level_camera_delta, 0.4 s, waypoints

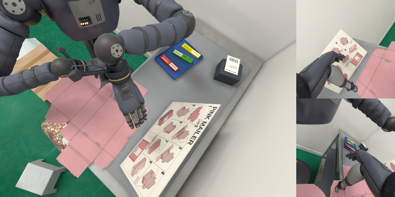R -168 653 387, 22 97 13, 82 -26 51, 96, tips 15 -12 123, 21 106 124, 4 106 125, -13 107 122, -28 104 102. L -41 495 137, 0 100 0, -44 0 90, 96, tips 19 10 124, 21 -107 124, 4 -107 125, -13 -107 122, -28 -104 102. Camera 1617, 6 94 34, 100 -7 0

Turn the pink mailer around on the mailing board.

R500500500 L500500500500500500438t542390452i506463473m500455478r496464479l489483485
